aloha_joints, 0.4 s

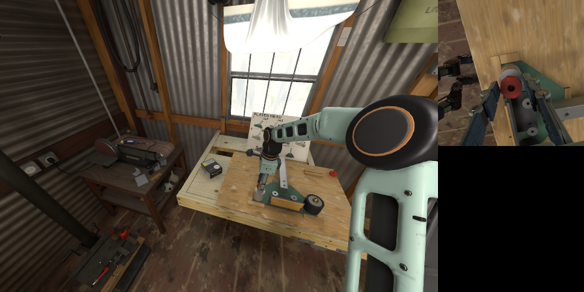R joints -12 34 22 95 -14 52 109, 494 255 131, 1 3 -100, 94 34 2, 45. Torso joints 413. Base. Camera -5 181 689, 69 43 -58, 53 -85 0
[-0.214, 0.601, 0.381, 1.650, -0.247, 0.915, 1.906, 0.32, 0.413, 0.000, 0.000, 0.000]

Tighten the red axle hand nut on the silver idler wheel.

[-0.067, 0.653, 0.594, 1.641, -0.405, 0.959, 1.132, 0.32, 0.413, 0.000, 0.000, 0.000]
